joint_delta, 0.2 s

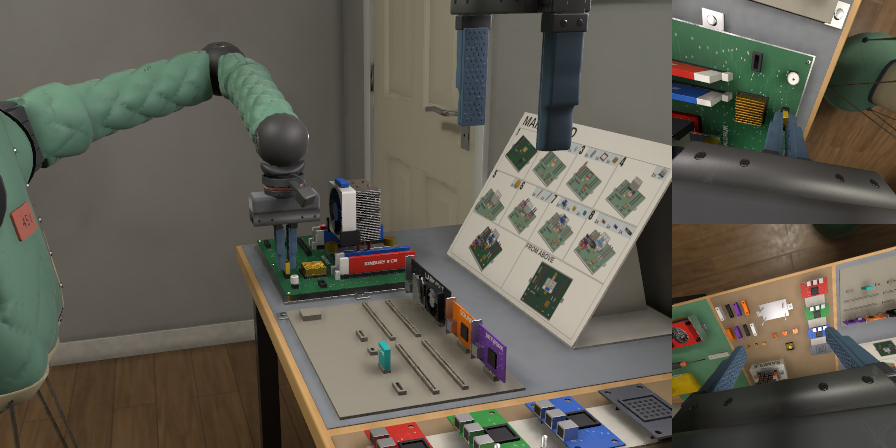R joints 0 113 19 105 -63 101 -158, 576 -591 362, 0 0 -100, 0 100 0, 110. L joints 103 41 -103 133 -86 80 0, 536 76 39, 0 0 -100, -100 0 0, 6. Torso joints 498. Base. Camera 324 -1054 435, 25 93 -28, 97 -26 -2

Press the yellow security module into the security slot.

R500500500500500500500500 L500501500500500499501494 B500500500
